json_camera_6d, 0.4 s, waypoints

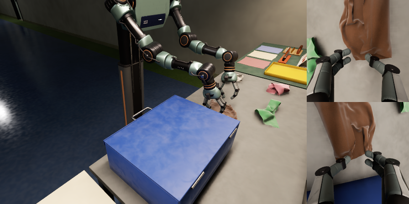R 337 45 972, 36 81 47, 74 6 -67, 34, tips 0 -26 145, 12 25 147, -12 25 147. L 457 -36 1100, 4 97 22, -79 -10 60, 34, tips 0 26 146, 12 -25 146, -12 -25 147. Base. Camera 1458, 0 -84 -54
{"right": {"position": [0.337, 0.045, 0.972], "rotation": [0.568, -0.587, 0.577, 0.741, 0.058, -0.669], "gripper": 0.034, "thumb": [0.000, -0.026, 0.145], "index": [0.012, 0.025, 0.147], "middle": [-0.012, 0.025, 0.147]}, "left": {"position": [0.457, -0.036, 1.100], "rotation": [-0.607, 0.204, -0.768, -0.794, -0.104, 0.599], "gripper": 0.034, "thumb": [0.000, 0.026, 0.146], "index": [0.012, -0.025, 0.146], "middle": [-0.012, -0.025, 0.147]}, "base": [0.000, 0.000, 0.000]}

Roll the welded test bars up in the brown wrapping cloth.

{"right": {"position": [0.319, 0.029, 0.989], "rotation": [0.492, -0.646, 0.583, 0.836, 0.165, -0.523], "gripper": 0.034, "thumb": [0.000, -0.026, 0.145], "index": [0.012, 0.025, 0.147], "middle": [-0.012, 0.025, 0.147]}, "left": {"position": [0.432, -0.045, 1.104], "rotation": [-0.505, 0.206, -0.838, -0.858, -0.230, 0.460], "gripper": 0.034, "thumb": [0.000, 0.026, 0.146], "index": [0.012, -0.025, 0.146], "middle": [-0.012, -0.025, 0.147]}, "base": [0.000, 0.000, 0.000]}
